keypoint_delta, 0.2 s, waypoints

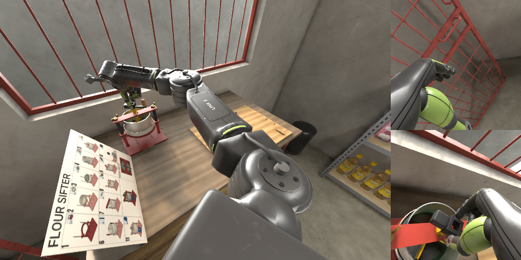R -312 386 615, 1 100 0, -3 0 100, 12, tips 15 27 124, 15 65 125, 7 44 63, -10 42 56, -22 41 51. L -484 225 -169, -1 100 1, 91 1 -41, 96, tips 15 12 123, 21 -106 124, 4 -106 125, -13 -107 122, -28 -104 102. Base. Head -56 42. Camera 641, 0 67 74, 100 0 0

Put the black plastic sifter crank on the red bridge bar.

R501507500497499513498499489t502517495i503484494m500500500r500500501l500500500 L500500500 B500500500 E500500
